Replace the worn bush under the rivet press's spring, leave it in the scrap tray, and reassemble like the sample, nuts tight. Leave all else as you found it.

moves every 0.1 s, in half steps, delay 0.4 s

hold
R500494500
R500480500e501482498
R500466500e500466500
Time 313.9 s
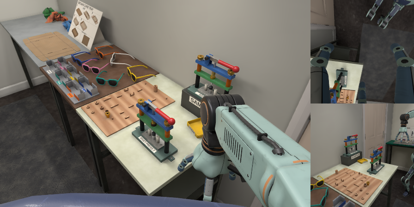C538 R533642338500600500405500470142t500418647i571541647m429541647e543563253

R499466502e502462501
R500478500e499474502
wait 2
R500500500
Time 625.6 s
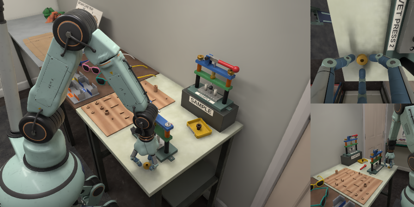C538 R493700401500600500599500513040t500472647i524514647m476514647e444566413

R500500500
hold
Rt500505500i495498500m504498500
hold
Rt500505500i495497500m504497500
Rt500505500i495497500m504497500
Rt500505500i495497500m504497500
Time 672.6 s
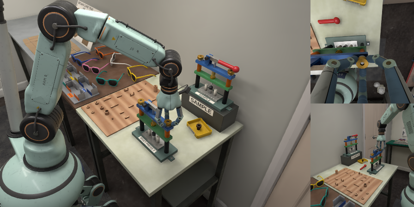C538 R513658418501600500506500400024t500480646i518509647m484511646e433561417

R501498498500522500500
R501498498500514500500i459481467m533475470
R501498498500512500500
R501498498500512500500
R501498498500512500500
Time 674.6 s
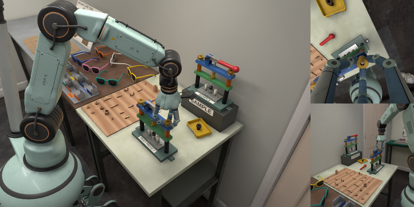C538 R513658418501600500460500408023t500480646i518509646m485511645e433561417

Rt500499500i501500500m499500500
Rt500497500i502501500m498501500
R500500500t500496500i503502500m496502500
Rt500491500i507506500m491504500
Ri507507499m491503500
Rt500495500i504504499
Rt500499500i501501500
R500492500
R500484500
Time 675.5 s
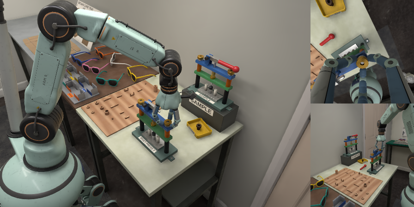C538 R513658418501600500460500409035t500474646i523511647m480514646e433561417

R500470500
R502460501500498500500
R510462516500476500500
R521470534500446500500
R530484552499424502500
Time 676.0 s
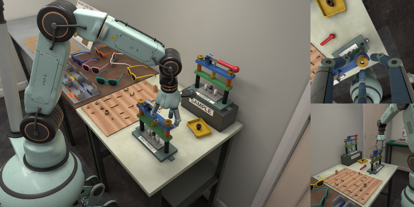C538 R513656418501600500459501409046t500469646i527515647m473516646e432561417

R535498560499412502500
R536506564500404500500
R530514564503404499500
R516530568503404499500
R505548571500404500500
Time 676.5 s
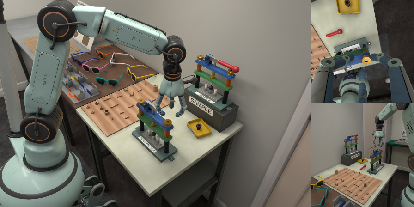C538 R518648426500600500501500400046t500469646i527515647m473516646e435563419

R494560570500404500500
R488568570500404500500
R487574565501410498500
R487584561502414501500
R491588541502438501500
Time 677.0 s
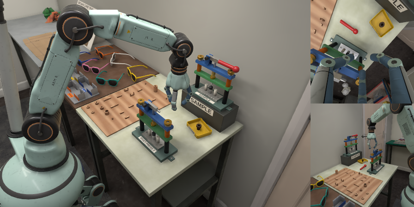C538 R523654442500600500573500432046t500469646i527515647m473516646e442566423

R498588520502464501500
R498574506501482498500
R499554502501490498500
R500534500
R501522498500498500500
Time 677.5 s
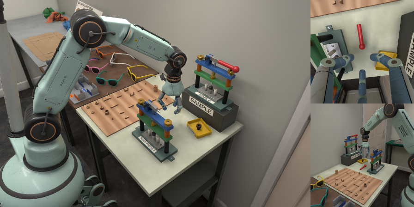C538 R520678459500600500600500506046t500469646i527515647m473516646e450574432

R501516498
R500512500
hold
hold
hold
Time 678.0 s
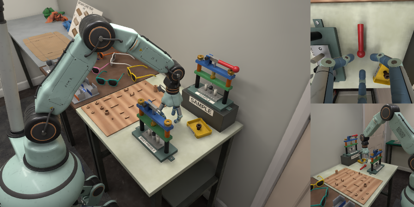C538 R520689459501600500599499513046t500469646i527515647m473516646e454577433

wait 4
R498514499498498499500
R496528499497498497500
R496538499497500497500
R498538499497500497500
R497534501497498497500
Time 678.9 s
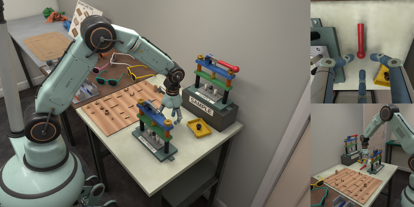C538 R520691459501600500599499513046t500469646i527515647m473516646e454578434

R497524501497498497500
R498514499
R498510499498500499500
hold
hold
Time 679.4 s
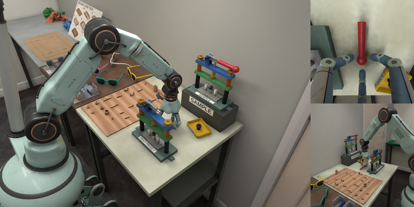C538 R520700459504600497599497515046t500469646i527515647m473516646e457581436

hold
Rt500505500i495498500m503498501
hold
Rt500505500i495497500m504498500
Rt500505500i495497500m505497500
Rt500505500i495497500m505497500
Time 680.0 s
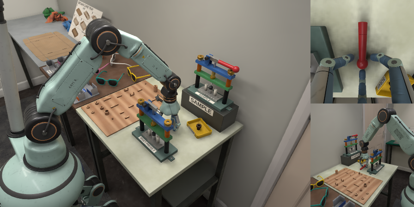C538 R519702459504600495599497515045t500469646i527515647m473516646e457581436

Rt500505500i495497500m504497500
Rt500505500i495497500m505497500
Rt500499500i499500500m505497500
Rt500506498i492495496m508495497
Rt500518491i477486486m522487487
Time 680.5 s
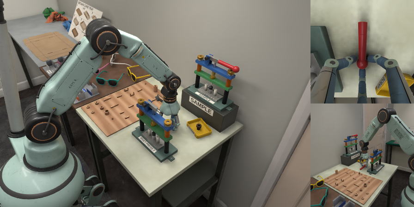C538 R519702459504600496599497515030t500477646i519511647m479512647e457581436

Rt500524487i471483480m527484481
Ri472484481
R500496500t500522488m526485482
R500488500
R501476498
